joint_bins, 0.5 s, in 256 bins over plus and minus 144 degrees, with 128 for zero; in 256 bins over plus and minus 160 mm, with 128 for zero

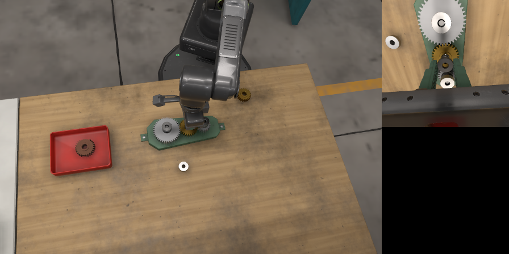R joints -10 34 73 0 74 -107, 591 30 87, 0 0 -100, -89 -45 0, 27. Torso joints 345. Base. Camera 952 85 929, -38 -5 -92, -29 96 7

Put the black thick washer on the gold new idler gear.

128 128 129 128 127 128 39 128 128 128 128
